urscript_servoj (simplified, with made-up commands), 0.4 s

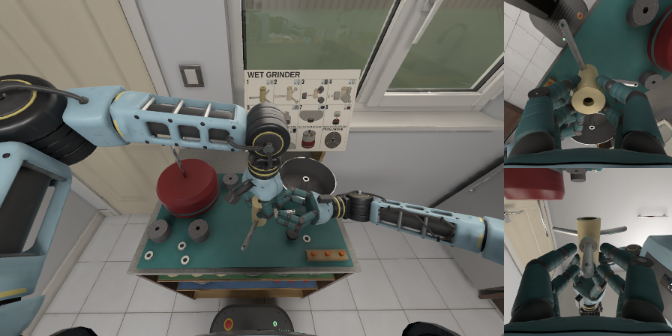R joints 66 70 -101 113 5 52 -38, 360 -81 1037, -6 100 4, -100 -6 0, 31, tips 19 -23 131, 19 25 131, -19 21 131, -19 -21 131. L joints 110 14 -97 107 -72 83 132, 355 -26 1070, 0 1 -100, 75 66 1, 18, tips 19 18 130, 19 -17 130, -19 -16 130, -19 16 130. Torso joints 743. Base. Camera 134 -3 1443, 68 -1 -73, -1 -100 0
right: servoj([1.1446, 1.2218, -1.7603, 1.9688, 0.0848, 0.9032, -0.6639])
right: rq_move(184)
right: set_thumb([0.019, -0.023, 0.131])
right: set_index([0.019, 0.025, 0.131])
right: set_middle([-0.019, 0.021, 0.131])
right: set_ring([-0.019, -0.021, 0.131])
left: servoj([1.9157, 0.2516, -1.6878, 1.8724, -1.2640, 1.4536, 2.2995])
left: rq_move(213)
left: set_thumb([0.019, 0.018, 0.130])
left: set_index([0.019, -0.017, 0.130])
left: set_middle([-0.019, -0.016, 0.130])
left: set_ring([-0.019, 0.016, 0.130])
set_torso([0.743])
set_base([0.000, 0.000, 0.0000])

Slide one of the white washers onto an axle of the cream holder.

right: servoj([1.1471, 1.2540, -1.7610, 1.9553, 0.0752, 0.9482, -0.6551])
right: set_index([0.019, 0.024, 0.131])
right: set_middle([-0.019, 0.023, 0.131])
right: set_ring([-0.019, -0.023, 0.131])
left: servoj([1.9172, 0.2511, -1.6862, 1.8722, -1.2624, 1.4552, 2.3000])
left: rq_move(248)
left: set_thumb([0.017, -0.007, 0.119])
left: set_index([0.023, 0.022, 0.104])
left: set_middle([-0.015, 0.022, 0.105])
left: set_ring([-0.015, -0.022, 0.105])
set_base([0.000, 0.000, -0.0002])
